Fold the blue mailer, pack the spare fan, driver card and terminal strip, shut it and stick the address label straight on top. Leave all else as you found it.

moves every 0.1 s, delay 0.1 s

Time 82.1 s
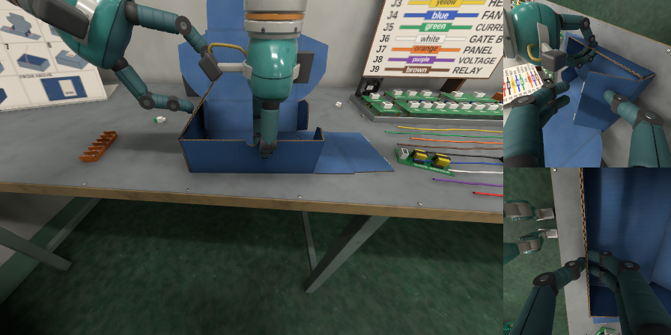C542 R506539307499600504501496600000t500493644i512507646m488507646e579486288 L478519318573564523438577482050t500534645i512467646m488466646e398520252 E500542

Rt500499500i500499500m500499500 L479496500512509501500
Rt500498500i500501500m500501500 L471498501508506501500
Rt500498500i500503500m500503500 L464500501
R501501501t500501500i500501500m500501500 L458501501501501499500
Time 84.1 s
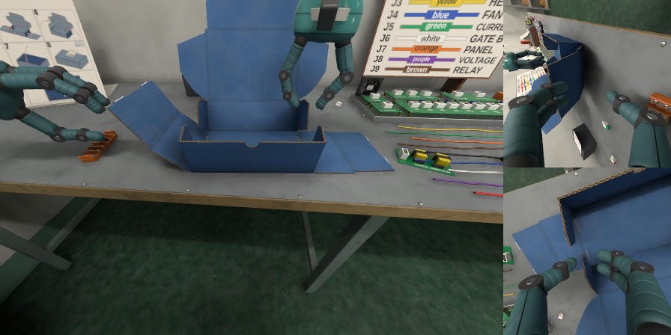C542 R528528332499600500401499513029t500476645i512522646m488523647e589473288 L432533318581553524445584501055t500537645i512464646m488465646e385520231 E500542

R507516508500485499500t500507498i500495499m500494499e499502500
R501520502t500501500i500499500m500499500
R500521499500500500500t500508497i500493498m500493498
R499520499t500500502i500499501m500498501
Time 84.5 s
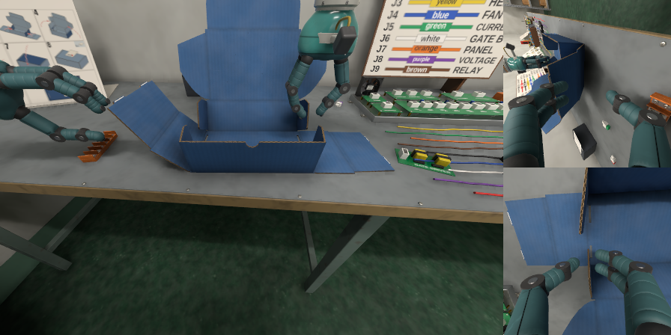C542 R530534334500600500400500500023t500480644i512520646m488520646e589475288 L432533318581553524445584501055t500537645i512464646m488465646e385520231 E500542

R500521500t500502502i500497501m500497501
R500516500t500498501i500501501m500500501
R500508500t500510496i500492497m500492497
Rt500501500i500498500m500499500
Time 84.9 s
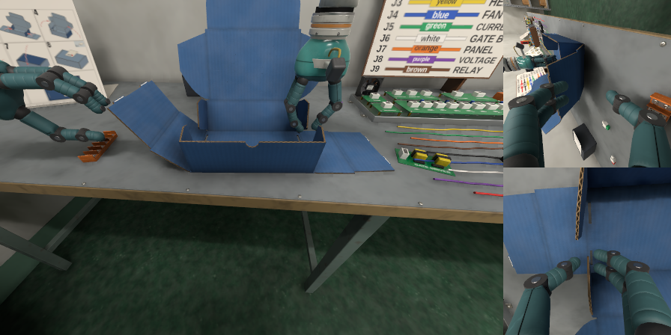C542 R530542334500600500400500501019t500482645i512518646m488517647e588479287 L432534318581553524445584501055t500537645i512464646m488465646e385520231 E500542

Rt500500501
hold
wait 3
Rt500505500i500495500m500495500
hold
